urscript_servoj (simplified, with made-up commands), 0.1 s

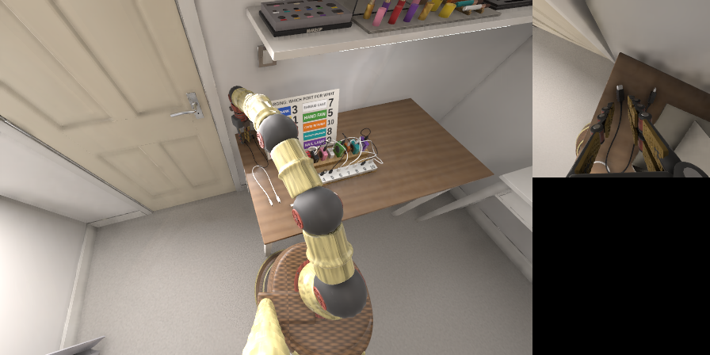R joints -24 51 19 45 -1 66 162, 759 322 41, 0 -1 -100, 68 -74 1, 27. Torso joints 122. Base. Camera 48 196 817, 51 0 -86, 1 -100 0
servoj([-0.4186, 0.8829, 0.3252, 0.7825, -0.0098, 1.1511, 2.8203])
rq_move(202)
set_torso([0.122])
set_base([0.000, 0.000, 0.0000])

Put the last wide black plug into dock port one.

servoj([-0.4200, 0.9146, 0.3203, 0.7611, -0.0059, 1.1421, 2.8051])
set_base([0.000, 0.000, 0.0001])
